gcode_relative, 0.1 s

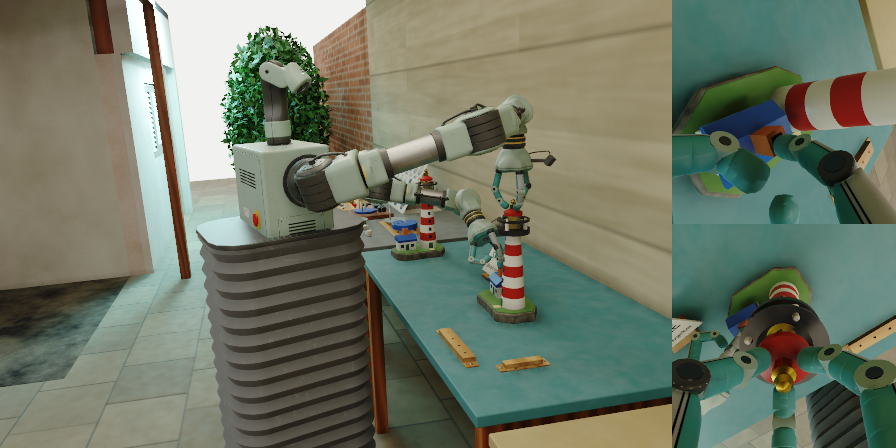R 589 -222 319, 1 -1 -100, -99 -15 -1, 24, tips 0 -19 146, 17 10 146, -17 10 147. L 618 -130 120, -6 -75 -66, -5 -66 75, 9, tips 0 0 147, 16 -10 108, -16 -9 109. Base. Camera -413 -1356 643, 38 89 -23, 91 -41 -7

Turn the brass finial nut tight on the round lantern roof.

T1 G91 G1 X0.0 Y0.0 Z0.0 A0.0 B0.0 C11.7 S23.8
T2 G91 G1 X0.0 Y0.0 Z0.0 A0.0 B0.0 C0.0 S15.6
